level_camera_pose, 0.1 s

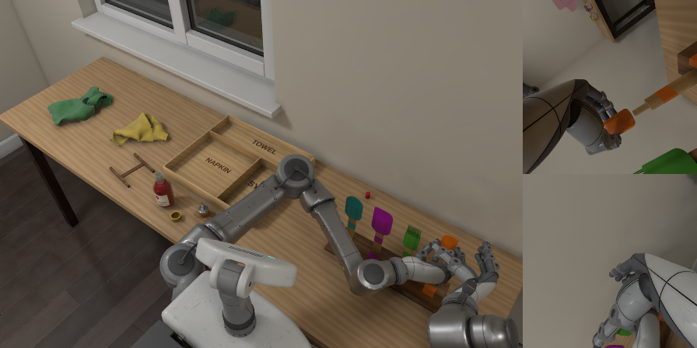R 387 873 607, -11 6 99, 94 32 8, 104, tips 9 -10 133, 25 112 135, 7 113 135, -11 113 131. L 416 1027 709, 62 5 78, -78 0 62, 33, tips 14 -25 134, 26 -73 135, 7 -74 135, -11 -46 60. Base. Camera 1285, -4 72 70, 100 5 0
R597718402489506599594532508104t500500500i500500500m500500500r500500500 L604757427562505578422500562033t500500500i500500500m500500500r500500500 B500500500

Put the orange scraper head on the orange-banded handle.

L604758427562505578422500562018t501480495i499510497m499510497
